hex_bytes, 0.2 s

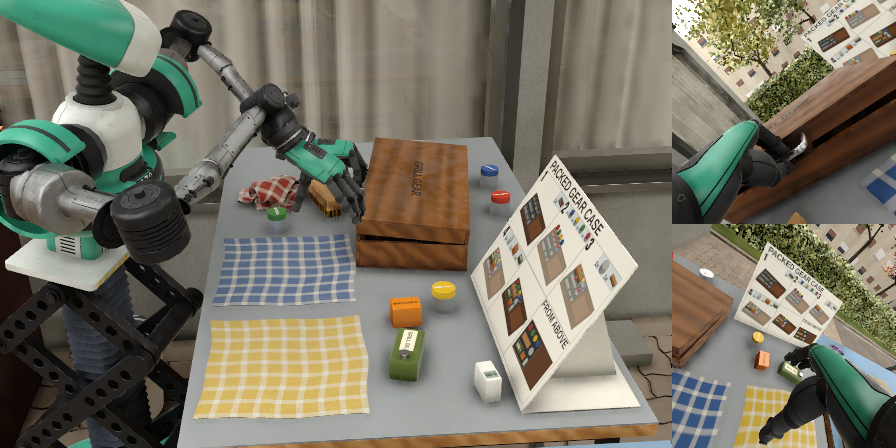R -35 657 1326, 0 100 0, 96 0 -28, 96, tips 15 -12 123, 21 106 124, 4 106 125, -13 107 122, -28 104 102. L 23 791 1719, 45 89 -4, -89 45 8, 0, tips 15 -44 124, 23 -51 125, 6 -48 123, -10 -43 56, -22 -42 51. Base. Camera 1702, -1 46 89, 100 3 0

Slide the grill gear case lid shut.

800800800800800800000800800800800800800800800800800800800800800800800800800800800800FFF8008008007FE81A7F6800800800800800800800800800800800800
